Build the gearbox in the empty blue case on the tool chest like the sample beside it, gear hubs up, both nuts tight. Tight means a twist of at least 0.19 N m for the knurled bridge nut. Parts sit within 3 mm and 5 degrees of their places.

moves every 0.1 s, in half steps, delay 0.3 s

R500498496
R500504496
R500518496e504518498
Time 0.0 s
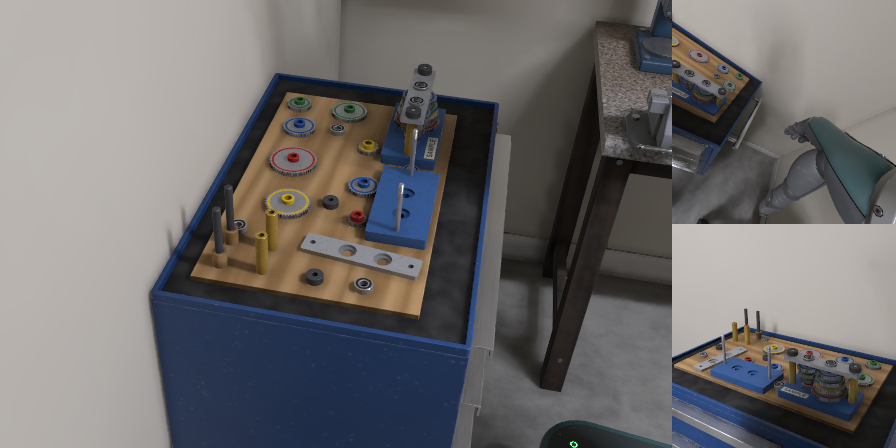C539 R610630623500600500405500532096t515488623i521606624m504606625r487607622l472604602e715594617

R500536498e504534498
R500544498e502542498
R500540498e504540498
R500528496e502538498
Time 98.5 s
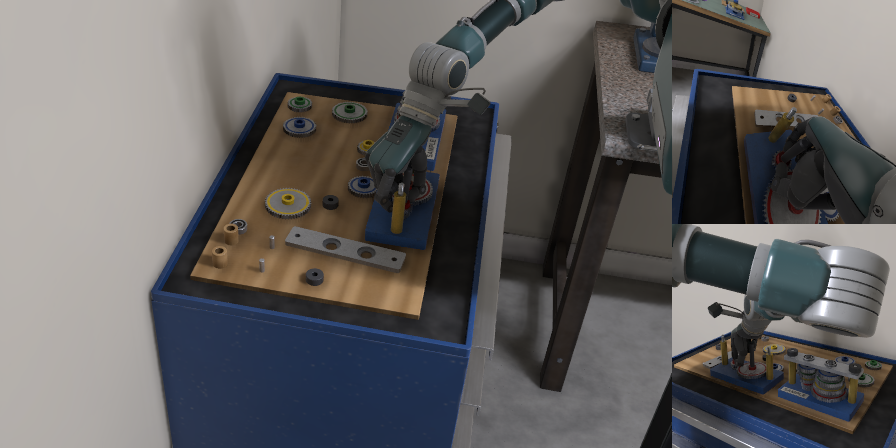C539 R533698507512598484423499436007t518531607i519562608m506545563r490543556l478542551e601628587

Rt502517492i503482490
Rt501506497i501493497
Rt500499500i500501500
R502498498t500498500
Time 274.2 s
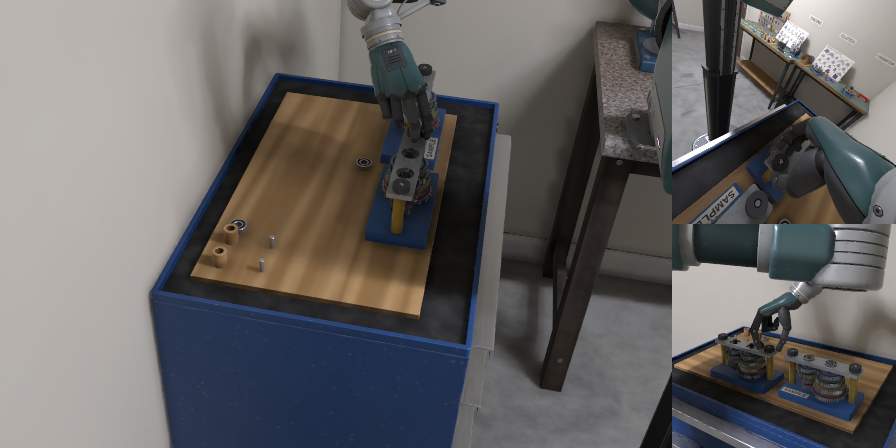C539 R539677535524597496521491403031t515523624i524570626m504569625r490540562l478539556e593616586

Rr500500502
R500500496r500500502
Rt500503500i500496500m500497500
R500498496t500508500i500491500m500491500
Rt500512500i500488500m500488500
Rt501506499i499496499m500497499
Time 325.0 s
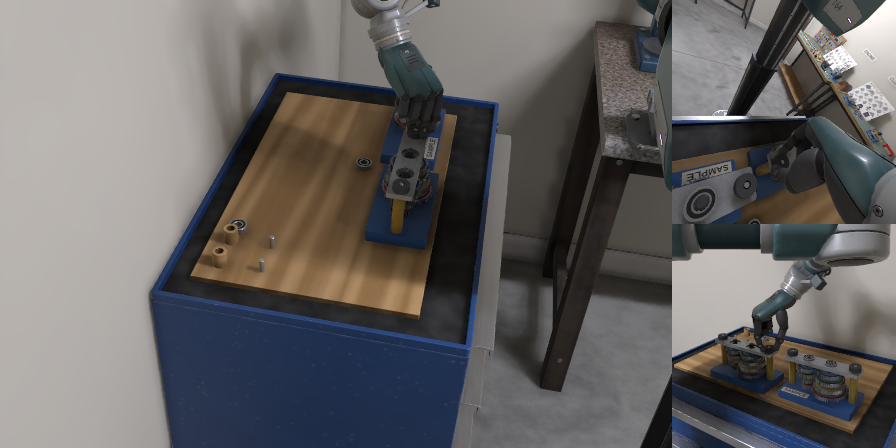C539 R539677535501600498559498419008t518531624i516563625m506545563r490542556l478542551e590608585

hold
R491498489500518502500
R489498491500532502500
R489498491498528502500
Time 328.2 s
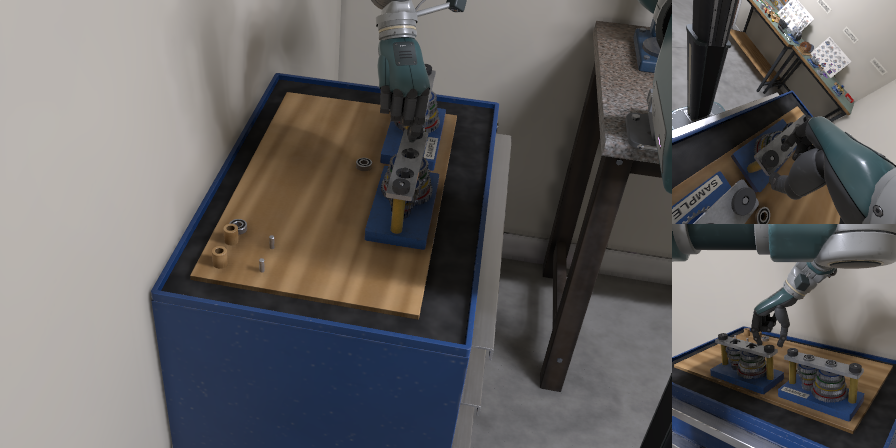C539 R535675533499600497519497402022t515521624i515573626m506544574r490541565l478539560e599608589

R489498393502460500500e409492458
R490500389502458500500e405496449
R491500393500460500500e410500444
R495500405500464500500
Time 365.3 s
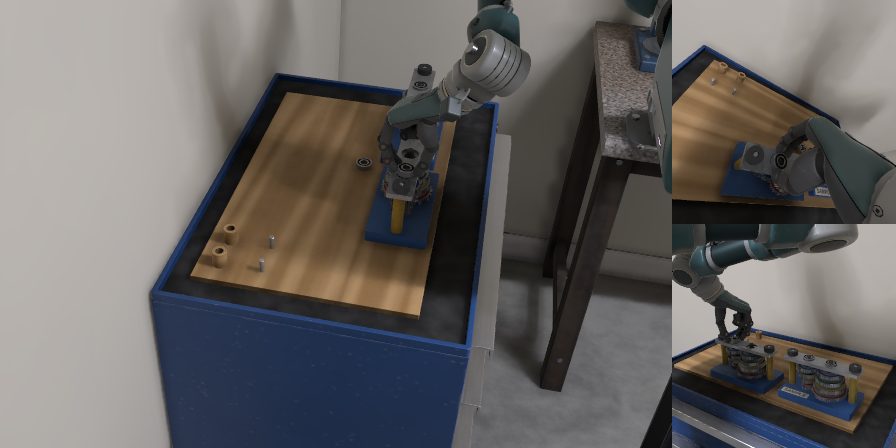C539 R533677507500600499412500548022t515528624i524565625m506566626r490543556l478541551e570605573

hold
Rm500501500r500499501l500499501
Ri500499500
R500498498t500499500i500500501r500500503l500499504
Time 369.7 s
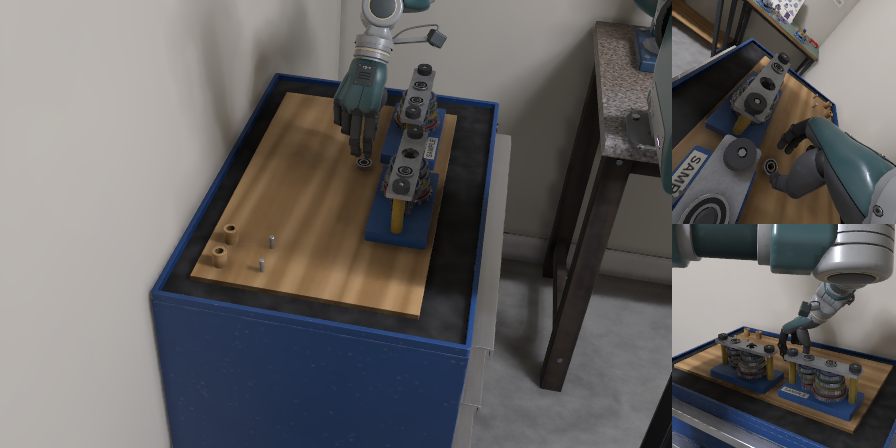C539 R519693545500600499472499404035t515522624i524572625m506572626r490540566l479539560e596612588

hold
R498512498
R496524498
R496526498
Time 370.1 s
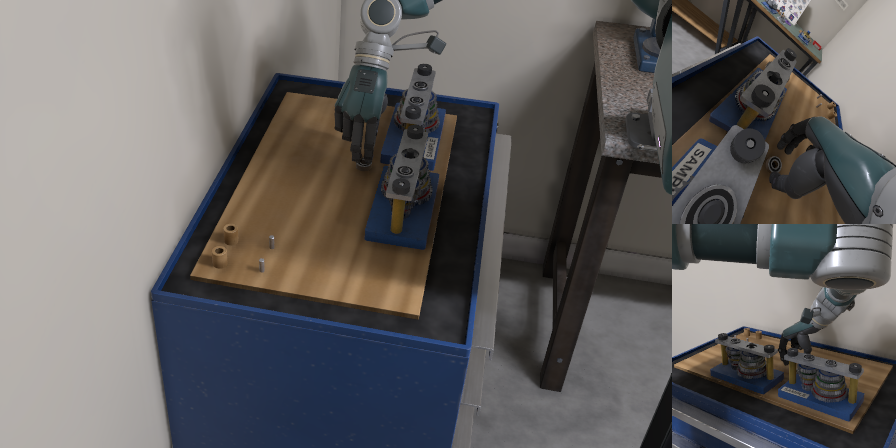C539 R520695545499600499473499404035t515522624i524572625m506572626r490540566l479539560e595614587

R498522498t500503500i500498500m500497500
R500514498t500505500i500496500m500494500
R502506498t500505500
Rt500505500i500496501m500494500
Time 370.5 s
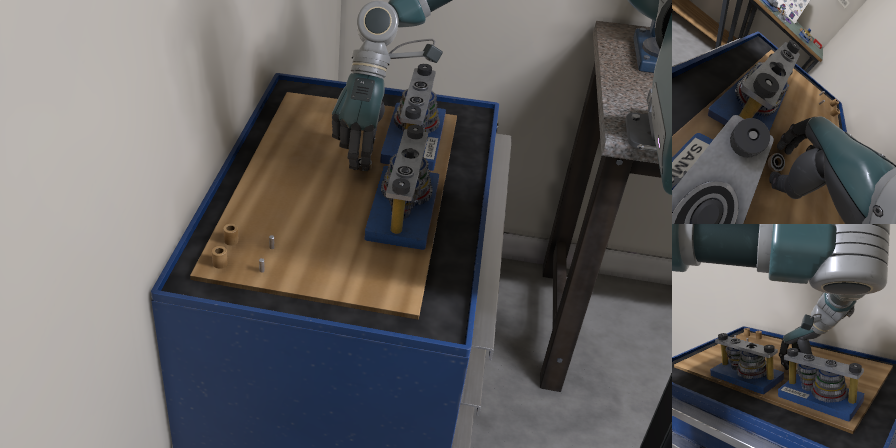C539 R519699546500600499473499404035t515522624i524572625m506572626r490540566l479539560e594616587

Rt500504500i500496500m500495500
Rt500504500i500495500
Rt500503499i500499499m500498499
R502498498t500509498i499498499m500496498r500501498l500500498
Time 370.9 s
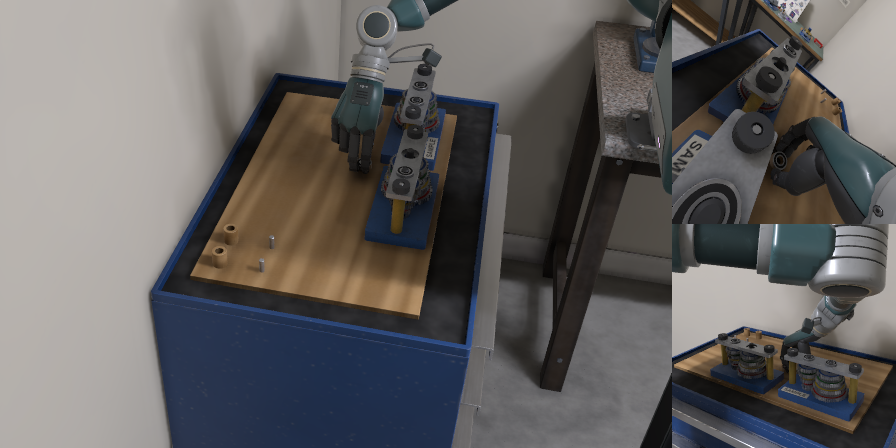C539 R518701546499600499473499404024t515527625i524567626m506566626r490540566l479539560e593617586

R502490498t501514496i499496498m500494497r500500497e498494500
R502476496500502502500l501500497e506486504
R507456488500508502500i499493498m500493497r500500497e517474509
R511438479500518500500i499493499r500500497l501501498
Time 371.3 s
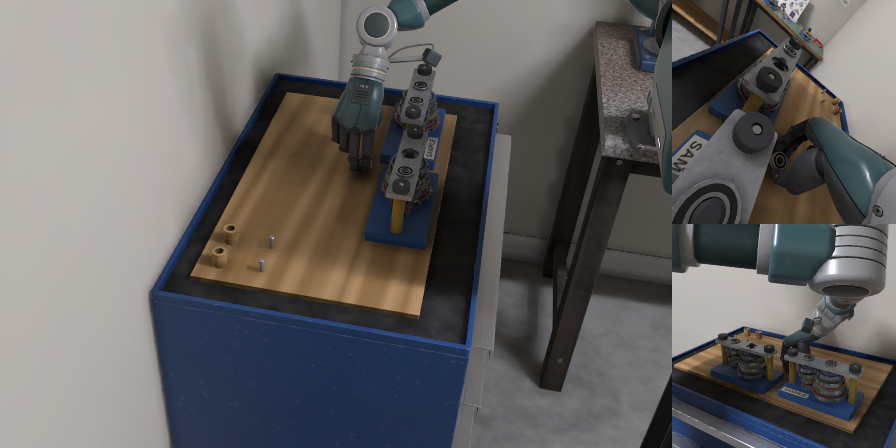C539 R518701546499600499473499404023t515528625i524566625m506565626r490540565l479539559e593617586

R521422463500534500500l501500498
R530418448500548500500r500500497l500500498
R536422442500556500500
R534430442500556500500r500501497l500500498
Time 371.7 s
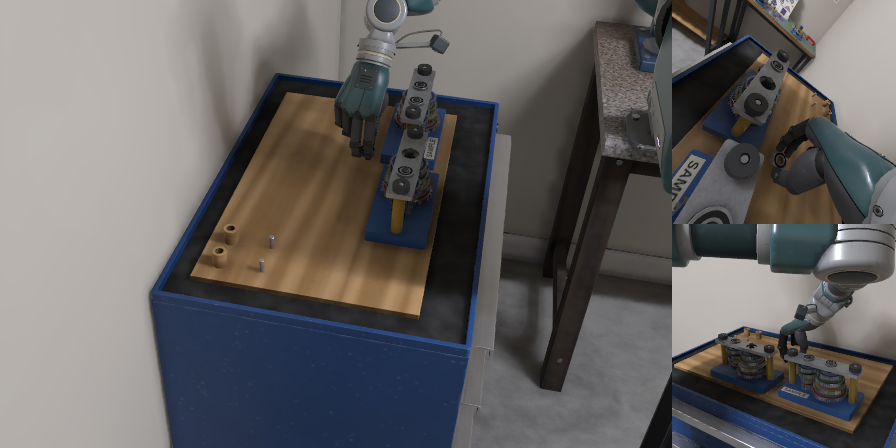C539 R520691543499600499464499407021t515529624i523566625m506564625r490540561l479540556e597612588

R532440442498554500500
R530450444498554500500l500501498
R528466450498548500500e516504503
R521494463500536500500r499501499l500501498e508520505
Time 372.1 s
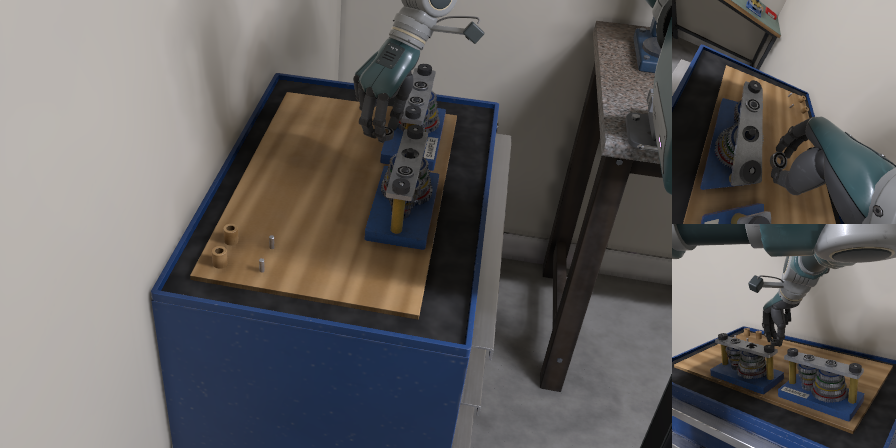C539 R527676532499600500432499426021t515529624i523566625m506564625r490540558l479540554e608604591

R514514477500524500500
hold
Rr500502499l500501499
hold
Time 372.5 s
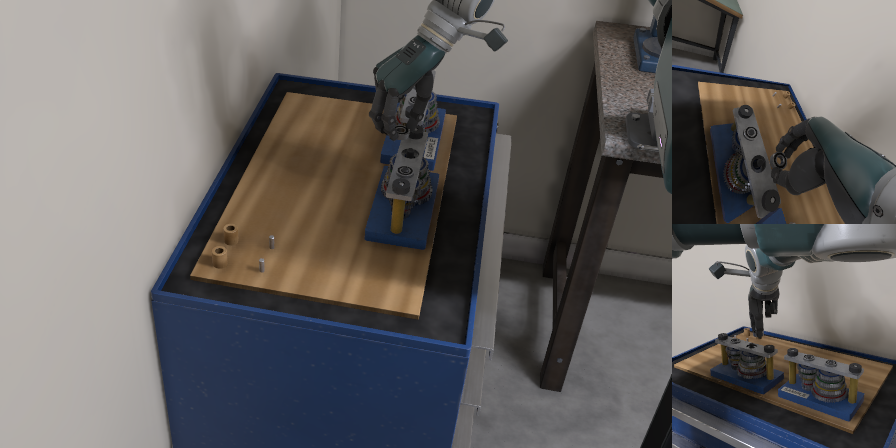C539 R531671524499600500415499448021t515529624i523566625m506564625r490541557l478541552e611604592

R502500496
hold
R506502494
R519504489
R527508486
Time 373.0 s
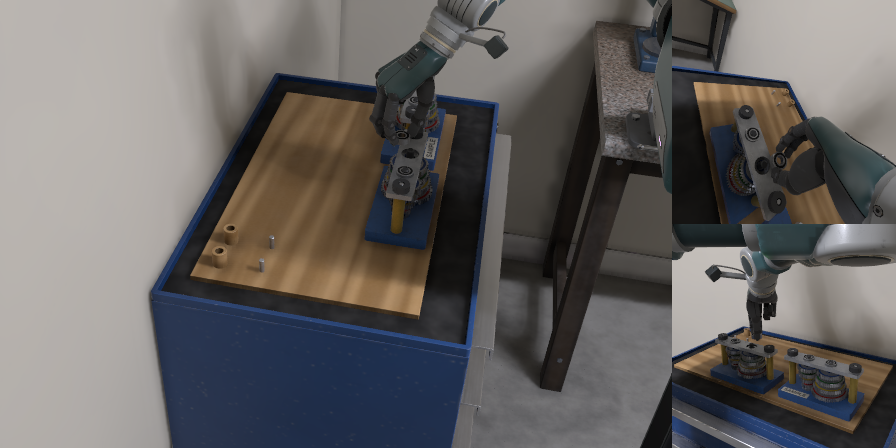C539 R532673523499600500412499452021t515529624i523566625m506564625r490543556l478542551e610605592

R521512487
R513516493
R504516496
R504514498
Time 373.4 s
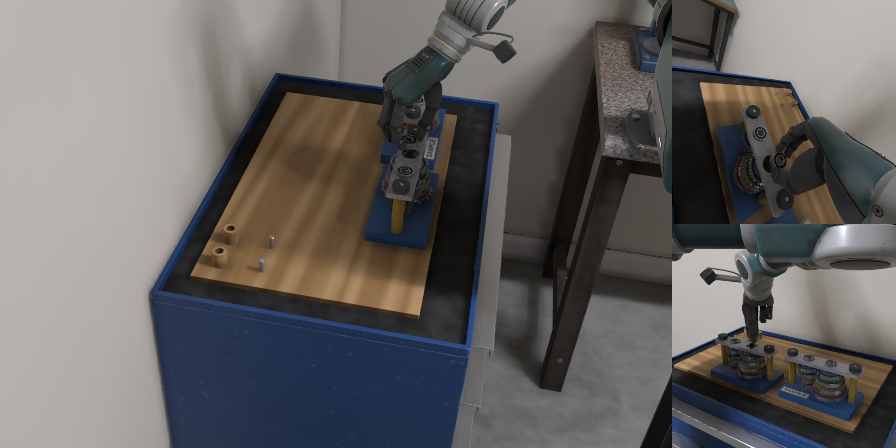C539 R535674521499600500412499452021t515529624i523566625m506564625r490543556l478542551e612606592

hold
hold
hold
hold
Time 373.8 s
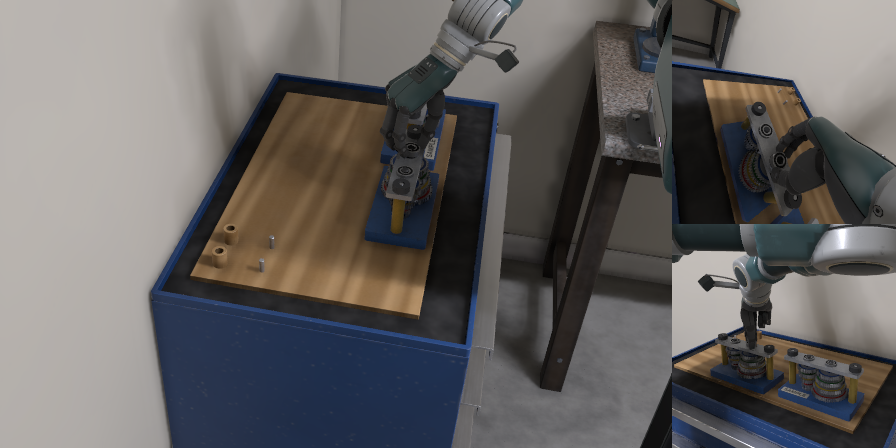C539 R536677521499600500412499452021t515529624i523566625m506564625r490543556l478542551e612607592

hold
Rt500510498i500496499m500495499
Rt500503499i500498499m500498499
Rt500499500i500501500m500501500
Rt500499500
Rt500498500i500502500m500502500
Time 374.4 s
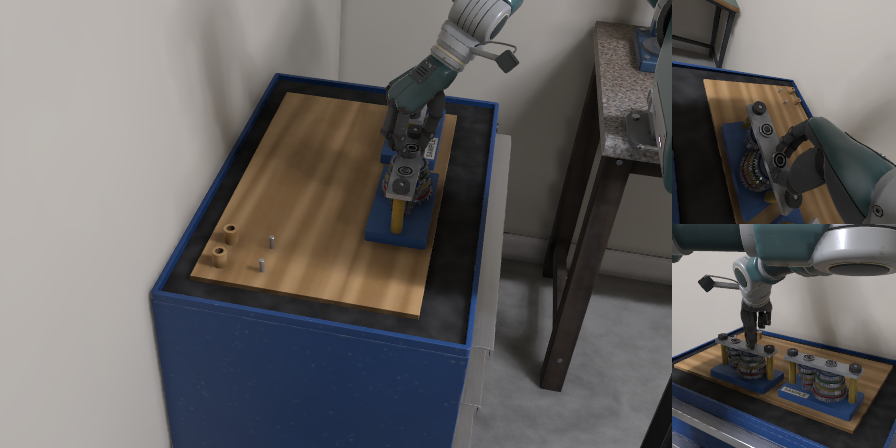C539 R536677521499600500412499452021t515529624i524566625m506564625r490543556l478542551e612607592

Rt500498500i500503500m500502500
Rt500498500m500502500
Ri500501500
R500500496
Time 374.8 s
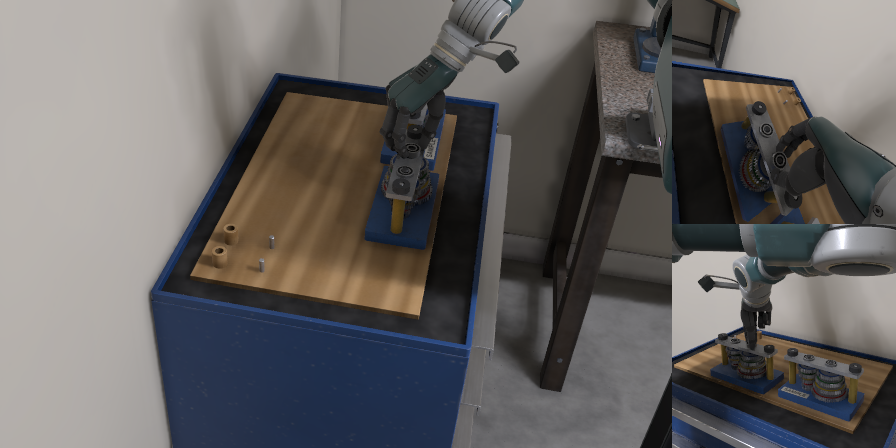C539 R536677521499600500412499452025t515527624i524567626m506566626r490543556l478542551e612607592

R498500496
R496498494m500501500r500499501l500499501
R496498494r500498504l500498504
R496498494r500499503l500499503
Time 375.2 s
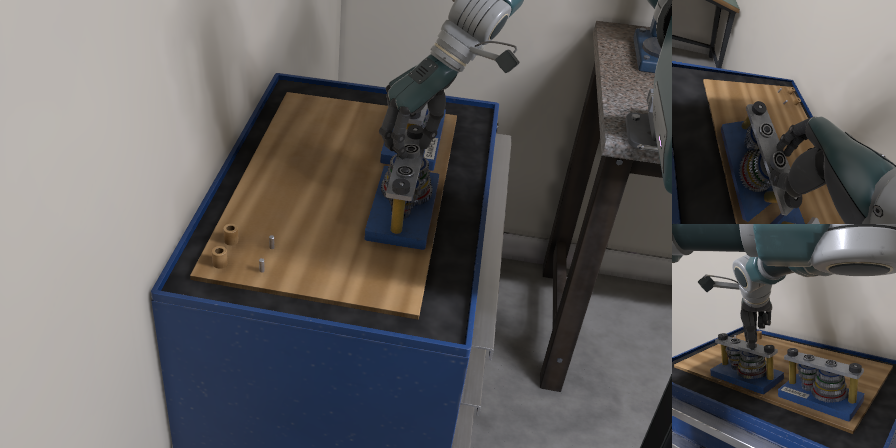C539 R536677521499600500412499452029t515525624i524570625m506568626r490543556l478542551e612607592

R499498492r500498504l501499505
R503498492r500498503l501499504
R500500498r500498503l501499503
R498500506r500500502
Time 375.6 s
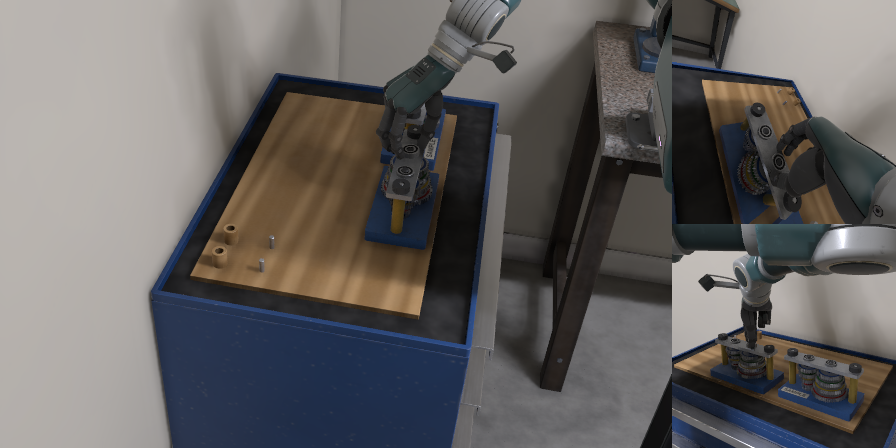C539 R535677521499600500412499452030t515525625i524569625m506569626r490541559l478540553e610607592

hold
Rt500498500i500502500m500502500r500501501l500500501
R506498496r500500502
R510498495r500500502l500500502
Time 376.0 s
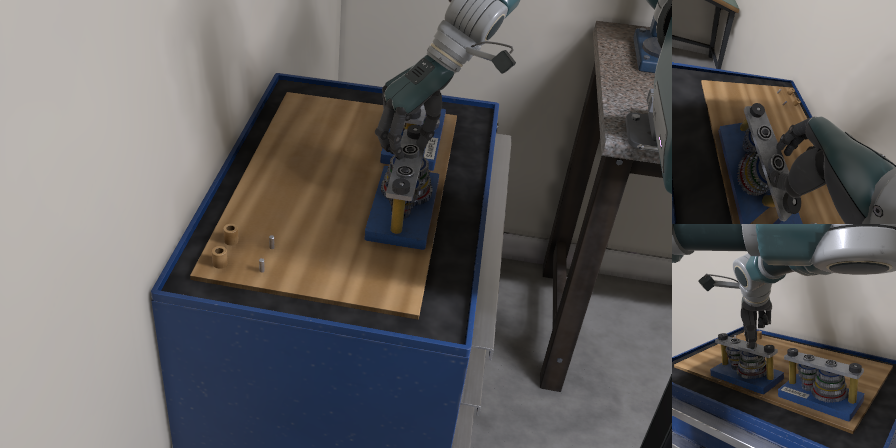C539 R535677521499600500412499452030t515524625i524569625m506569626r490540562l479539557e610607592

Rr500500502
Rr500500502
hold
hold
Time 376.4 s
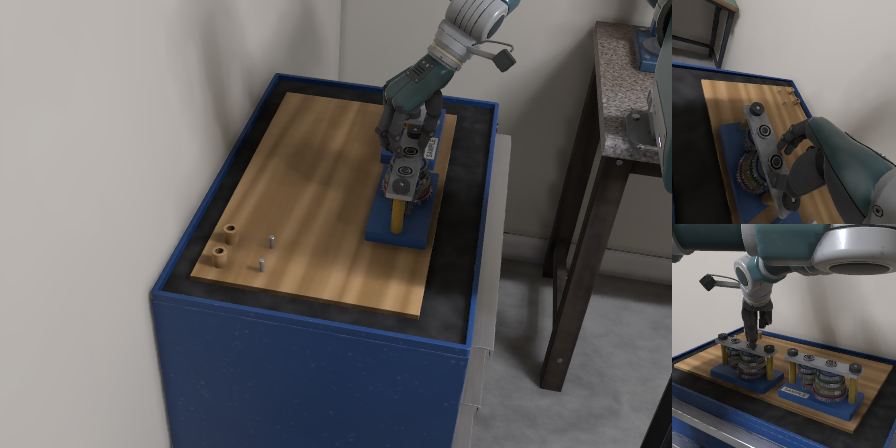C539 R535677521499600500412499452033t515523625i524571625m506571626r490540564l478539558e611607592

hold
hold
R504500496
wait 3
R502488496t500497500i500503500m500503500
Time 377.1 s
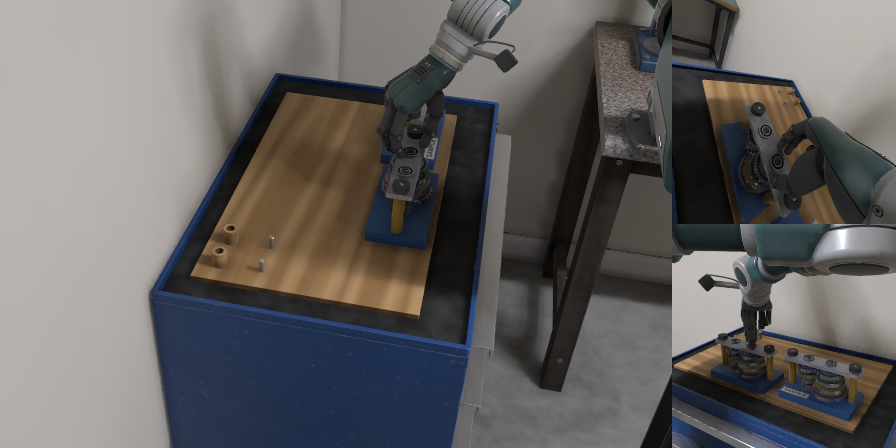C539 R536677521499600500412499452034t515522625i524571625m506571626r490540566l478539559e611607592

R502474498t500498500i500502500m500502500
R506458502t500493500i500507500m500507500
R510450507t500488500i500511500m500512500
R515442513t500484500i500515500m500515500
R517438517t500488500
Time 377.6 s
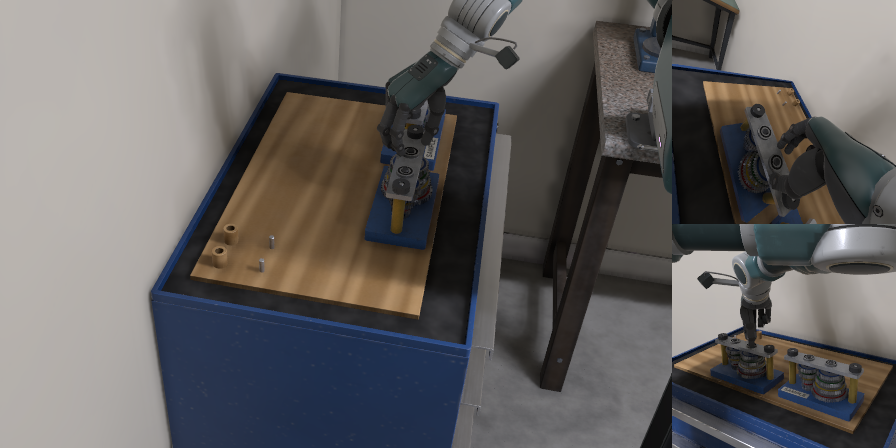C539 R536675521499600500412499452036t515521625i524573625m506572626r490540566l478539559e612607592

R519442517500500498500
R517450515
R513464511
R510476507
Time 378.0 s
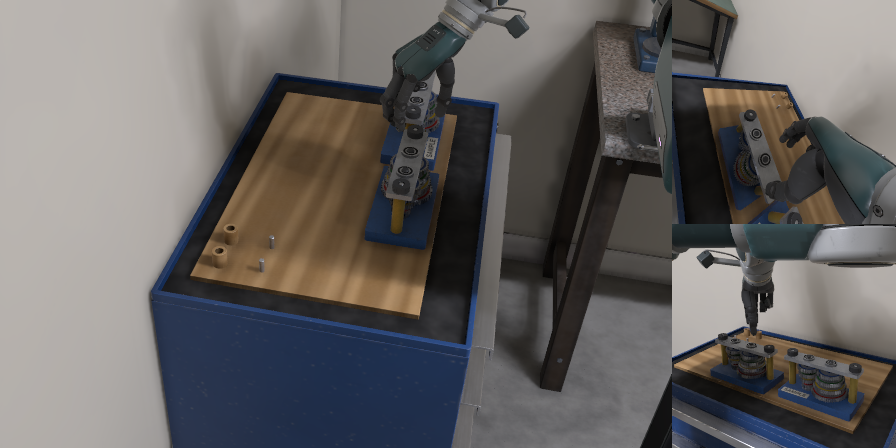C539 R538663524499600500412499452066t515506625i524587626m506587626r490540566l478539559e619605593

R504486502
R502494498
hold
hold
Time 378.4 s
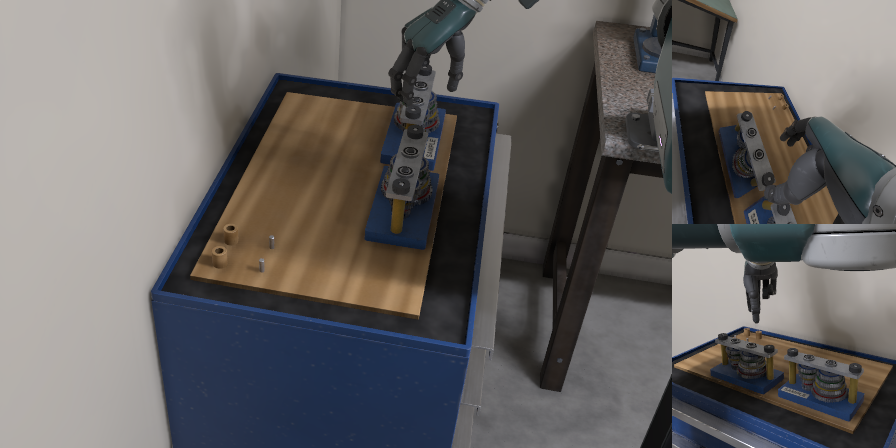C539 R541656527499600500412499452070t515504625i524589626m506589626r490540566l478539559e625604593

hold
hold
hold
hold
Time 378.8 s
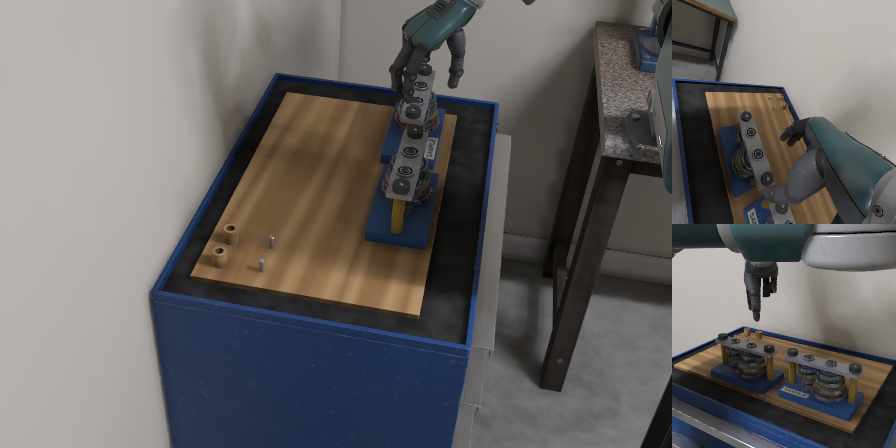C539 R541654527499600500412499452070t515504625i524589626m506589626r490540566l478539559e625604593

hold
hold
hold
hold
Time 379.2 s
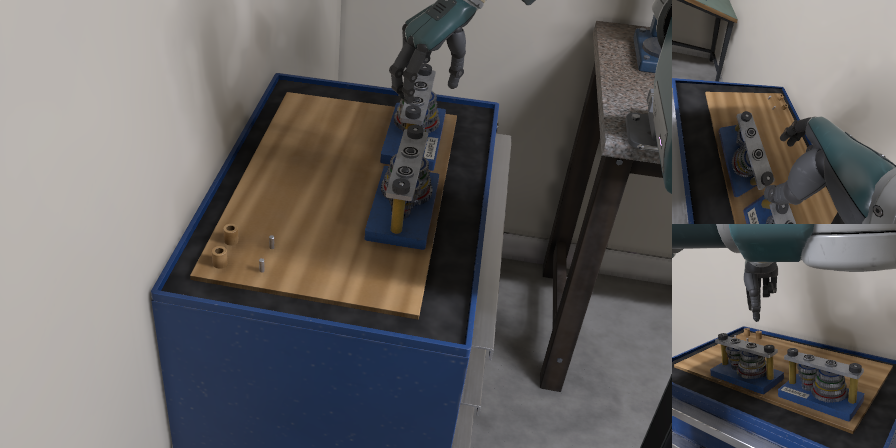C539 R541654527499600500412499452070t515504625i524589626m506589626r490540566l478539559e625604593

done
